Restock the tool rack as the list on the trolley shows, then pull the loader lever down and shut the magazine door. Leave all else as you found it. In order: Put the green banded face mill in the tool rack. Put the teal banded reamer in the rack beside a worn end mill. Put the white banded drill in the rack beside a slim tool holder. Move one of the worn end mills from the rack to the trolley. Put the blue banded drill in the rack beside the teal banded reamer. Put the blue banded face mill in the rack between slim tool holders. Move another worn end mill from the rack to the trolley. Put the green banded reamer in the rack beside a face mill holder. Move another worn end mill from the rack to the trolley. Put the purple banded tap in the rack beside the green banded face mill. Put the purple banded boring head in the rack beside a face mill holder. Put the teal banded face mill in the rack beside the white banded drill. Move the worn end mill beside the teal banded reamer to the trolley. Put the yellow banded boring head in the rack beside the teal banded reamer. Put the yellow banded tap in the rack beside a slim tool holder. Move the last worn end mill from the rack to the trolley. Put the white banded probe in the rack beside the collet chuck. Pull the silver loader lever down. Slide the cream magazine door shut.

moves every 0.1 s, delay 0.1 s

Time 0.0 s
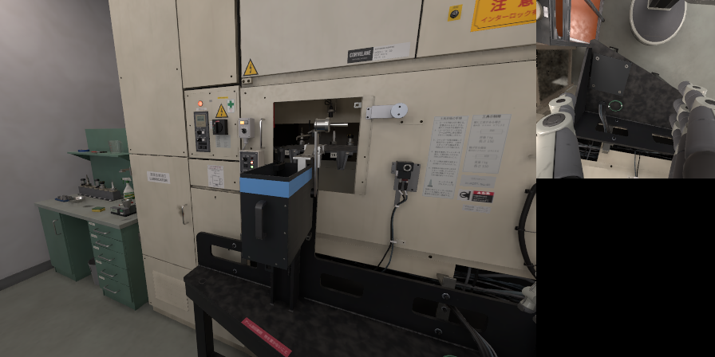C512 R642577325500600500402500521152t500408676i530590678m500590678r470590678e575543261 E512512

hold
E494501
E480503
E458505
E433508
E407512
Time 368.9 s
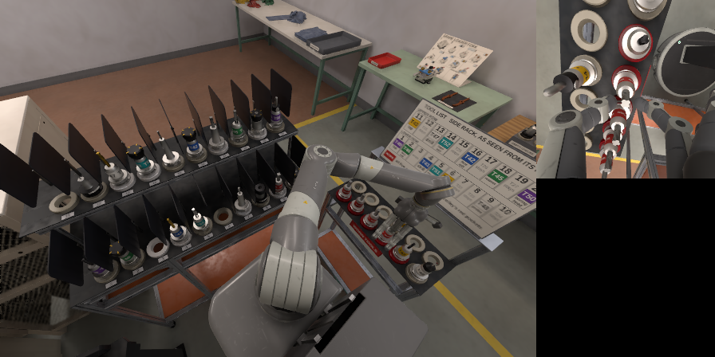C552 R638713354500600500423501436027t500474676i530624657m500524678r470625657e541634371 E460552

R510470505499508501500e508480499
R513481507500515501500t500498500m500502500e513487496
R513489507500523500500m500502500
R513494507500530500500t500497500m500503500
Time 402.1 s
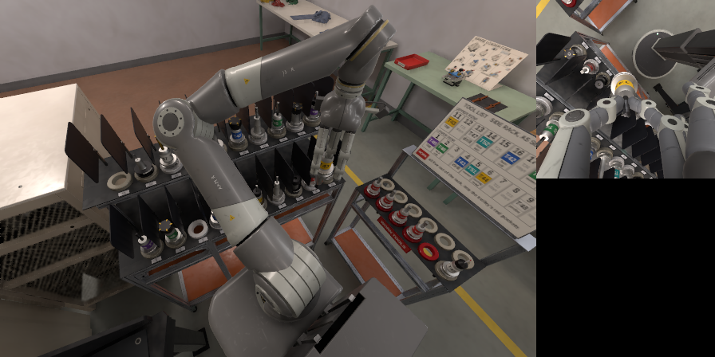C552 R544610363500600500473500404003t500486675i530596676m500512678r470594677e454577346 E460552

hold
hold
hold
R495494501500499500500
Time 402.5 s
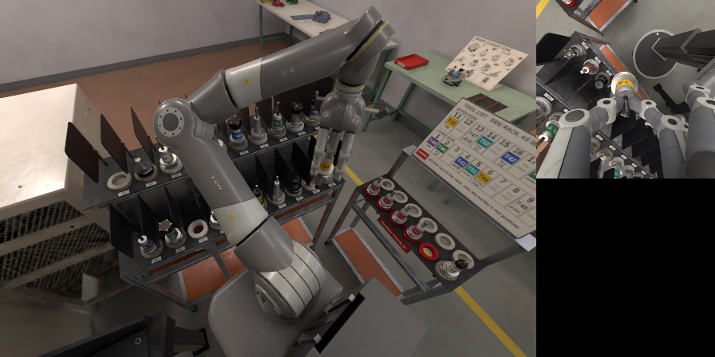C552 R544610362500600500473500404003t500486675i530596676m500512678r470594677e454578346 E460552

R491491502
R484489503500498500500
R478487505500497500500
R471486506500496500500e480486469
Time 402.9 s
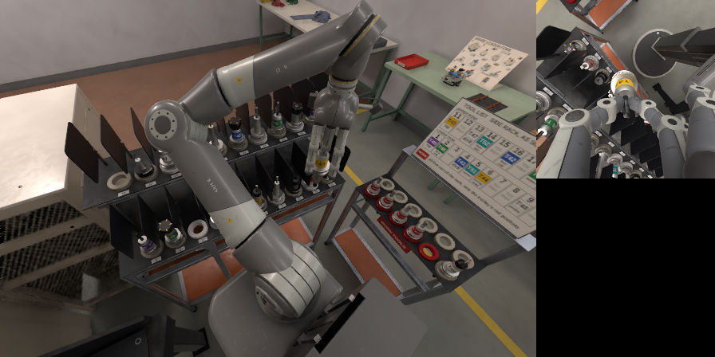C552 R539608364500600500475500403003t500486675i530596676m500512678r470594677e451576343 E460552

R465486508501495500500e478483462
R458487510501493500500e477488461
R452489511500492500500
R444493510500491501500
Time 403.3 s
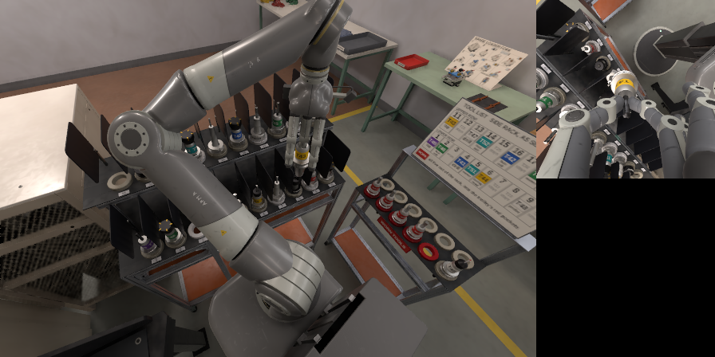C552 R523604368501600500484500401003t500486675i530596676m500512678r470594677e442572329 E460552

R439496506500491501500
R437496499500492501500t500523488i500499500m500462476
R437496494500492501500e481502451
R438496491500493501500e484502451
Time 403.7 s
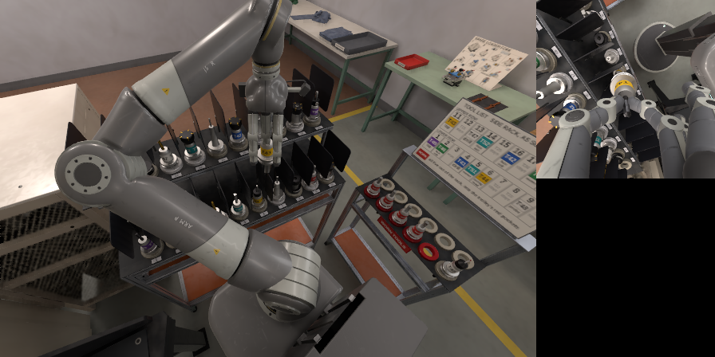C552 R496603370501600500496500400003t500486675i530595676m500512678r470594677e432572309 E460552

R438496490500493501500e490498449
R438495488500493501500e499488444
R438496486500493501500e504486446
R439496485500493501500e505490454
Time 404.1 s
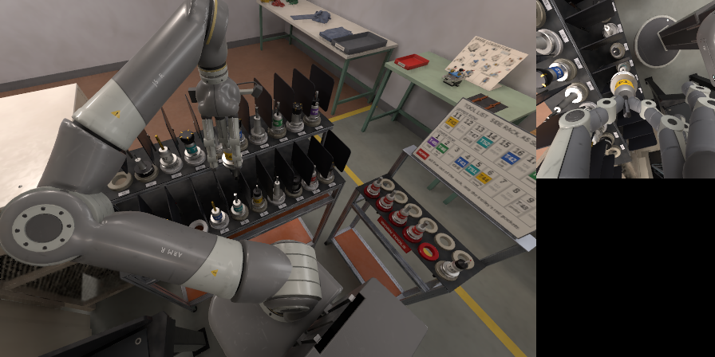C552 R468603365501600500507500400003t500486675i530595676m500512678r470594677e426572286 E460552

R439496486500492501500
R438496487500492502500
R438496486500493502500
R439495486500493501500
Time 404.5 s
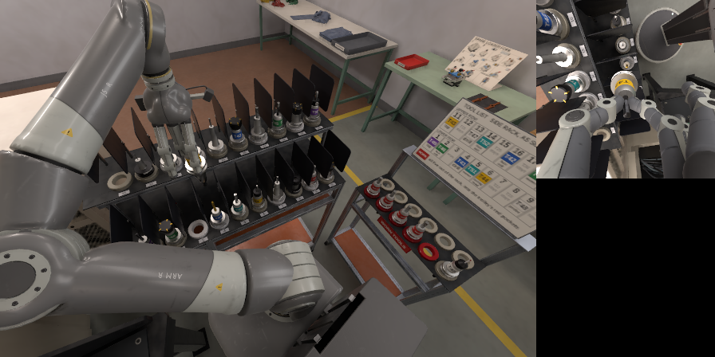C552 R441603359501600500518500402003t500486675i530595676m500512678r470594677e428570269 E460552

R439495486500492501500e504497487
R439496487500492501500e503498492
R439497487500493501500
R439496487500493501500
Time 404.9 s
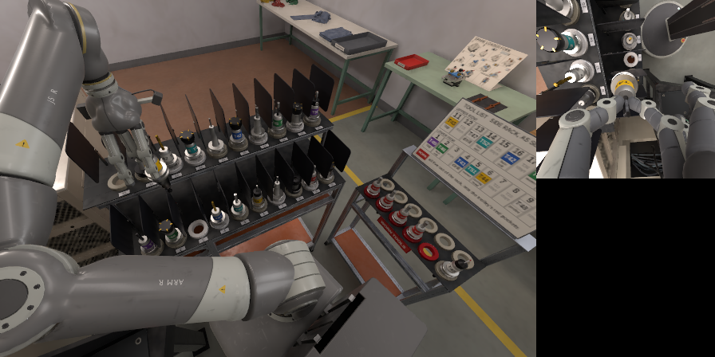C552 R413603353501600501529500404003t500486675i530595676m500512678r470594677e430569262 E460552

R442495488500493501500
R446495493500493502500
R451496499500493502500
R457496509500495502500e494502530
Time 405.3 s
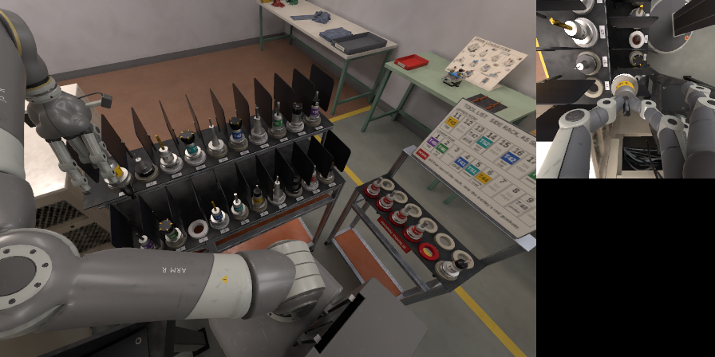C552 R388603349501600501539500408003t500486675i530595676m500512678r470594677e431566265 E460552

R463495518500496501500e494504539
R469496527e497502547
R474496533e501503552
R481495535e504505553
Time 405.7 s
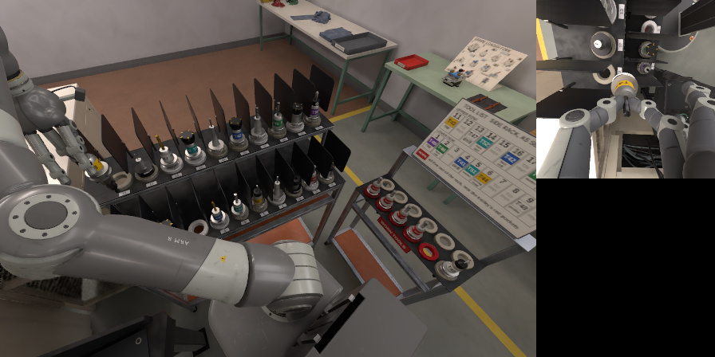C552 R371604356502600500544500410003t500486675i530595676m500512678r470594677e429568281 E460552

R486496534e506507552
R490501528e506509542
R494507521e503509529
R497514514e499511509
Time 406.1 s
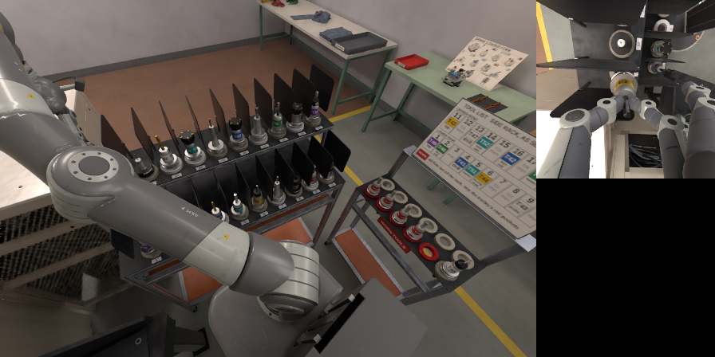C552 R365606368501600500544500410003t500486675i530595676m500512678r470594677e430572302 E460552

R498521507e493512493
R500528502500500501500e489514483
R502531501e489514480
R502528501e490514483
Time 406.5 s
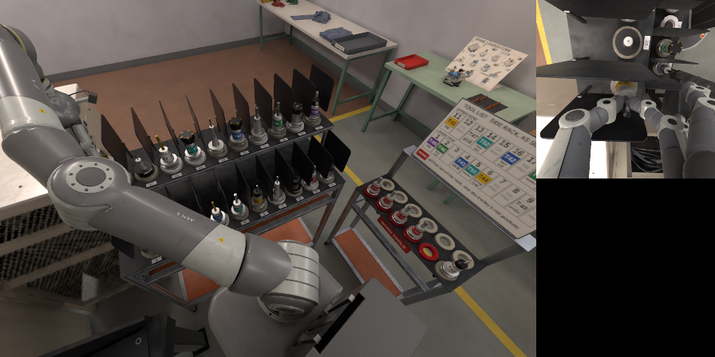C552 R363618372500600500544500410003t500486675i530595676m500512678r470594677e427577302 E460552

R502523500e491513487
R502517500e495510490
R502512499e496507493
R502507500e498506495
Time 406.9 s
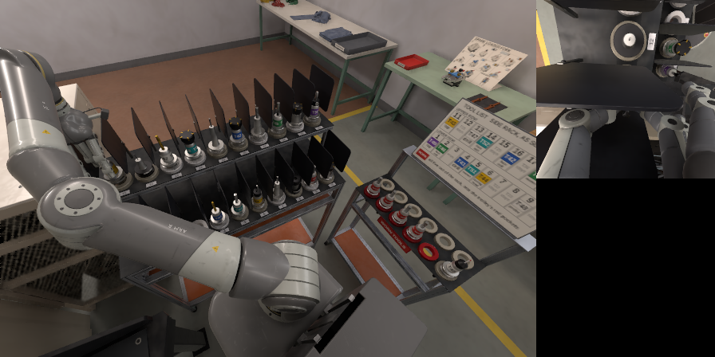C552 R364629372500600500544500410003t500486675i530595676m500512678r470594677e422584296 E460552

R501508500t500518492m500470484e498504497
R501505500t500506498m500489496
R501500499t500499500m500501500
Rt500498499m500502500
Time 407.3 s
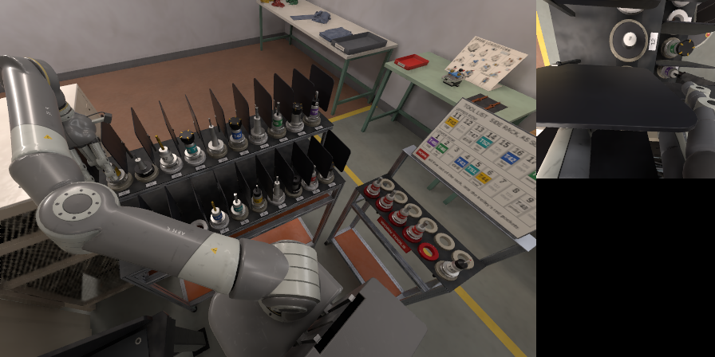C552 R363632372500600500544500410004t500485676i530595676m500513678r470594677e421585295 E460552

Rt500497499m500503500
Rt500497500m500504500
Rt500492500i500515492m500508500r500515492
Rt500492500i500520489r500522487
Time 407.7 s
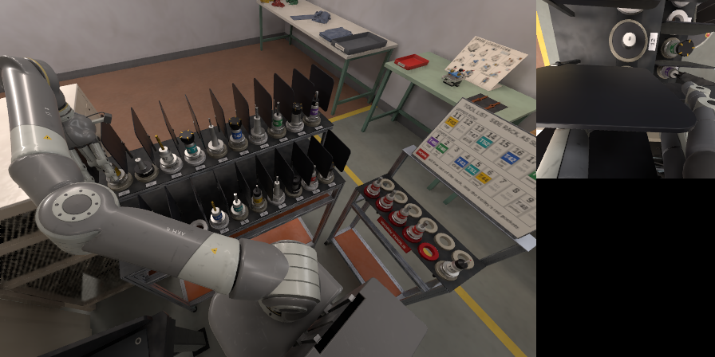C552 R363632372500600500544500410012t500482675i530595676m500516678r470595677e421585295 E460552

Rt500495500i500520488r500523486
R501500501i500516489r500516489
Ri500511491r500510492
Ri500508494r500505495
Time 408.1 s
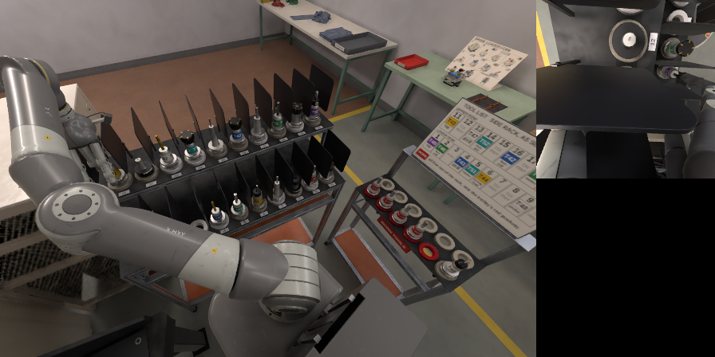C552 R364632372500600500544500410023t500476675i530619662m500522678r470620661e421586295 E460552

Ri500504496r500503497
Rr500504496
Ri500501499
R500495500i500503497
